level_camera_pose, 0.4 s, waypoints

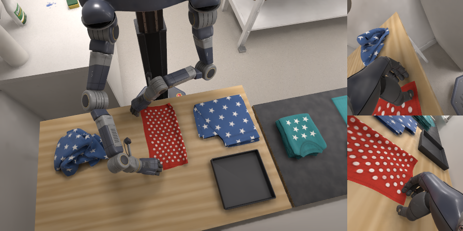R -97 1029 175, 0 100 0, 100 0 9, 32, tips 15 23 124, 21 70 125, 4 70 125, -13 70 122, -28 73 109. L -171 1029 492, 0 100 0, 95 0 31, 32, tips 15 -23 124, 21 -70 126, 4 -70 125, -12 -71 121, -28 -72 109. Base. Camera 1852, 1 92 40, 100 -1 0
R476757294500600500600500509032t500500500i500500500m500500500r500500500l500500500 L457757373500600500595500531032t500500500i500500500m500500500r500500500l500500500 B500500500

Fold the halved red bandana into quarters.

R476760294500600500600500509032l500499500 L457759373500600500595500531032i500500499
